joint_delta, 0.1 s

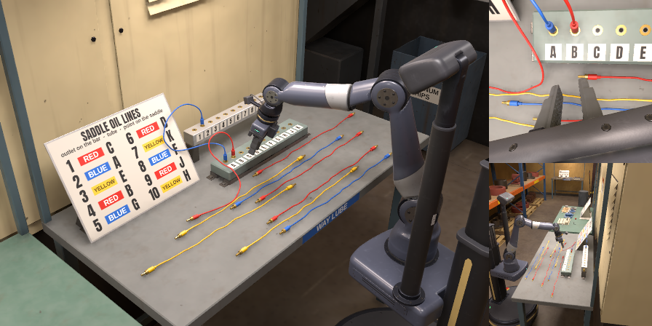R joints -29 26 71 0 64 0, 526 257 981, 28 16 -95, 48 -88 0, 24. Torso joints 368. Base. Camera -729 1206 1937, 68 -49 -54, -59 -81 0

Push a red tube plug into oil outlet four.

R467537434487644603500 B500500500
